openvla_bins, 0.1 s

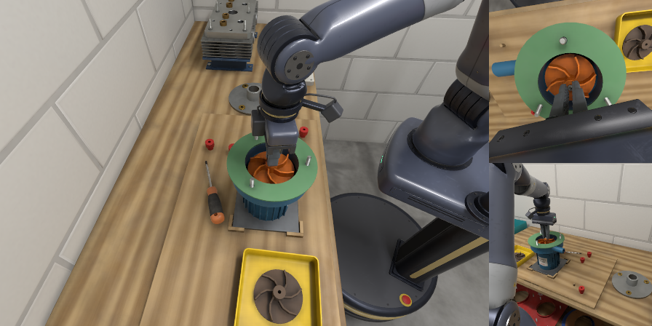R 56 -12 519, -1 62 78, 7 78 -62, 9. Base. Camera 596, 0 -62 -78

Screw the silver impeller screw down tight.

128 128 128 127 156 164 0 128 128 128
